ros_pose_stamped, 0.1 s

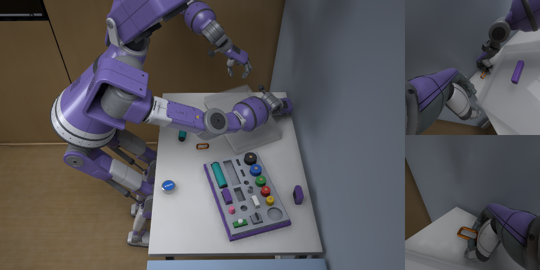R 642 138 -2, -15 46 -87, 95 30 0, 14, tips 17 25 107, 18 63 109, 6 44 75, -10 40 66. L 472 218 132, 3 8 -100, -99 17 -1, 33, tips 15 -23 125, 23 -71 125, 6 -71 125, -10 -41 66. Base. Camera 309 -1013 1141, 1 66 -75, 100 -1 0
right_pose: {position: {x: 0.6419, y: 0.1377, z: -0.0018}, orientation: {x: -0.573, y: -0.780, z: -0.148, w: 0.203}}
right_gripper: {position: 0.0135}
right_thumb: {thumb_x: 0.0171, thumb_y: 0.0251, thumb_z: 0.1069}
right_index: {index_x: 0.0175, index_y: 0.0634, index_z: 0.1088}
right_middle: {middle_x: 0.0062, middle_y: 0.0439, middle_z: 0.0746}
right_ring: {ring_x: -0.0101, ring_y: 0.0404, ring_z: 0.0664}
left_pose: {position: {x: 0.4721, y: 0.2176, z: 0.1319}, orientation: {x: -0.646, y: 0.762, z: 0.021, w: 0.037}}
left_gripper: {position: 0.0331}
left_thumb: {thumb_x: 0.0150, thumb_y: -0.0228, thumb_z: 0.1247}
left_index: {index_x: 0.0234, index_y: -0.0710, index_z: 0.1253}
left_middle: {middle_x: 0.0060, middle_y: -0.0709, middle_z: 0.1250}
left_ring: {ring_x: -0.0098, ring_y: -0.0405, ring_z: 0.0655}
base: {forward: 0.0000, left: 0.0000, turn_left: 0.000}

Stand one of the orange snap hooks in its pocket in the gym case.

right_pose: {position: {x: 0.6418, y: 0.1377, z: -0.0023}, orientation: {x: -0.573, y: -0.780, z: -0.148, w: 0.203}}
right_gripper: {position: 0.0000}
right_thumb: {thumb_x: 0.0171, thumb_y: 0.0302, thumb_z: 0.1049}
right_index: {index_x: 0.0185, index_y: 0.0584, index_z: 0.1058}
right_middle: {middle_x: 0.0062, middle_y: 0.0439, middle_z: 0.0716}
right_ring: {ring_x: -0.0101, ring_y: 0.0404, ring_z: 0.0634}
left_pose: {position: {x: 0.4722, y: 0.2176, z: 0.1318}, orientation: {x: -0.646, y: 0.762, z: 0.022, w: 0.037}}
left_gripper: {position: 0.0332}
left_thumb: {thumb_x: 0.0149, thumb_y: -0.0225, thumb_z: 0.1243}
left_ring: {ring_x: -0.0098, ring_y: -0.0406, ring_z: 0.0649}
base: {forward: -0.0001, left: -0.0002, turn_left: 0.000}
